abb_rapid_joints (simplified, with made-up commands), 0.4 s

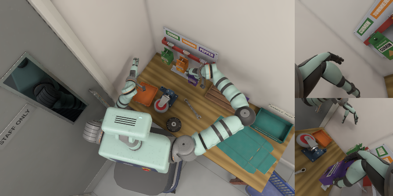R joints 84 74 -81 102 -81 54 134, 491 -197 1099, 5 -3 -100, 38 93 -1, 51, tips 13 8 104, 18 72 106, 3 72 106. L joints 23 9 -21 131 3 -96 59, 490 148 1123, 64 9 -76, -76 -11 -65, 81, tips 13 10 103, 18 -89 104, 3 -90 105. Torso joints 335. Base. Camera -110 -254 2406, 30 21 -93, 23 -96 -15
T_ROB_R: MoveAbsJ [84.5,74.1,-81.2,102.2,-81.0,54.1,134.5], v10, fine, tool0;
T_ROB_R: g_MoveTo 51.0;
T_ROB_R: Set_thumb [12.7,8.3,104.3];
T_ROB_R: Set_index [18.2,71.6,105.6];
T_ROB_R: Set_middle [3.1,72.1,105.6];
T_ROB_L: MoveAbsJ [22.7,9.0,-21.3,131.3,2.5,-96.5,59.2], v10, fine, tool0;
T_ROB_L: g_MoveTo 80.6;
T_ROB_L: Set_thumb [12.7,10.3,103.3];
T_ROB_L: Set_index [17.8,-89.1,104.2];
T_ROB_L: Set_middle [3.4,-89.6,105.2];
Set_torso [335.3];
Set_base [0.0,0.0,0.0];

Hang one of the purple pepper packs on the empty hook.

T_ROB_R: MoveAbsJ [83.4,71.6,-80.4,95.5,-78.4,56.0,128.3], v80, fine, tool0;
T_ROB_R: g_MoveTo 36.0;
T_ROB_R: Set_thumb [13.7,20.7,103.4];
T_ROB_R: Set_index [18.0,63.2,105.4];
T_ROB_R: Set_middle [3.1,67.2,105.1];
T_ROB_L: Set_index [17.8,-89.0,104.3];
T_ROB_L: Set_middle [3.4,-89.5,105.3];
Set_base [-0.2,-0.1,0.0];
